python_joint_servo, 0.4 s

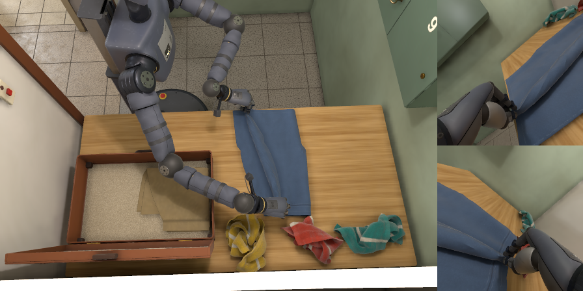R joints 34 48 -6 60 69 -53 -34, 649 -538 48, 26 4 -97, 95 15 26, 0, tips 15 38 125, 22 52 126, 7 55 127, -12 47 122, -27 48 110. L joints 68 -6 -96 96 19 -105 104, 470 -133 53, 25 3 -97, -96 -12 -25, 0, tips 16 -39 125, 22 -53 127, 4 -50 125, -12 -47 122, -28 -49 109. Torso joints 651. Base. Camera 471 -814 1402, -7 35 -94, 99 14 -2
right.servo_j([0.597, 0.829, -0.101, 1.050, 1.201, -0.929, -0.600])
right.gripper.move(0.000)
right.move_thumb(0.015, 0.038, 0.125)
right.move_index(0.022, 0.052, 0.126)
right.move_middle(0.007, 0.055, 0.127)
right.move_ring(-0.012, 0.047, 0.122)
right.move_little(-0.027, 0.048, 0.110)
left.servo_j([1.193, -0.111, -1.679, 1.668, 0.327, -1.838, 1.819])
left.gripper.move(0.000)
left.move_thumb(0.016, -0.039, 0.125)
left.move_index(0.022, -0.053, 0.127)
left.move_middle(0.004, -0.050, 0.125)
left.move_ring(-0.012, -0.047, 0.122)
left.move_little(-0.028, -0.049, 0.109)
torso.move(0.651)
base.move(0.000, 0.000, 0.000)

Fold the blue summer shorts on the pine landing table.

right.servo_j([0.680, 0.823, -0.170, 0.987, 1.144, -1.005, -0.564])
right.move_thumb(0.022, 0.084, 0.097)
right.move_index(0.018, 0.024, 0.111)
right.move_middle(0.005, 0.039, 0.118)
right.move_little(-0.027, 0.048, 0.109)
left.servo_j([1.178, -0.096, -1.631, 1.648, 0.388, -1.804, 1.780])
left.move_thumb(0.022, -0.084, 0.097)
left.move_index(0.018, -0.024, 0.111)
left.move_middle(0.005, -0.037, 0.118)
left.move_ring(-0.012, -0.048, 0.122)
